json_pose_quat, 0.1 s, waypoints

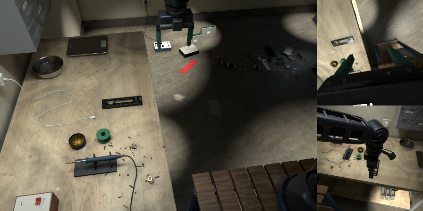R 664 296 293, 0 0 -100, 1 -100 0, 99. Camera -109 461 823, 67 -9 -74, -14 -99 0
{"arm": {"position": [0.664, 0.296, 0.293], "rotation": [0.000, 1.000, 0.004, 0.000], "gripper": 0.099}}

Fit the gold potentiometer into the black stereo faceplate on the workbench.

{"arm": {"position": [0.596, 0.321, 0.259], "rotation": [0.000, 0.999, 0.045, 0.000], "gripper": 0.093}}
